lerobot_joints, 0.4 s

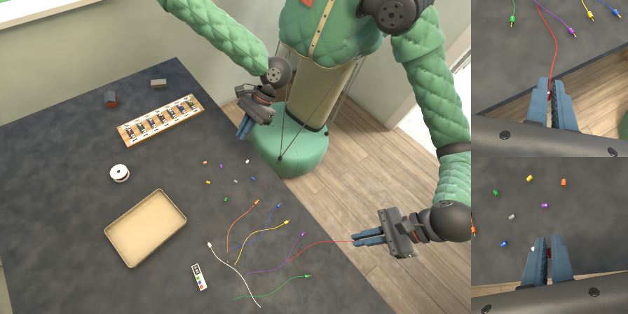R joints 101 13 -108 119 -123 82 120, 645 142 95, 58 1 -81, -11 -99 -9, 7. L joints -4 51 24 113 -99 82 -40, 642 579 60, 52 -45 -73, -72 -69 -8, 7. Torso joints 578. Camera 998 452 742, -37 -35 -86, -72 70 3
{"right_j1.pos": 101.2, "right_j2.pos": 13.2, "right_j3.pos": -107.7, "right_j4.pos": 119.1, "right_j5.pos": -122.7, "right_j6.pos": 82.3, "right_j7.pos": 120.0, "right_grip.pos": 6, "left_j1.pos": -4.0, "left_j2.pos": 50.6, "left_j3.pos": 24.0, "left_j4.pos": 112.7, "left_j5.pos": -99.0, "left_j6.pos": 82.1, "left_j7.pos": -39.7, "left_grip.pos": 6, "t1.pos": 577.9}

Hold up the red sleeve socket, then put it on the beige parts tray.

{"right_j1.pos": 101.3, "right_j2.pos": 18.9, "right_j3.pos": -101.3, "right_j4.pos": 118.3, "right_j5.pos": -116.8, "right_j6.pos": 68.4, "right_j7.pos": 104.2, "right_grip.pos": 0, "left_j1.pos": -9.1, "left_j2.pos": 48.6, "left_j3.pos": 35.4, "left_j4.pos": 118.4, "left_j5.pos": -93.9, "left_j6.pos": 83.4, "left_j7.pos": -52.0, "left_grip.pos": 0, "t1.pos": 578.1}
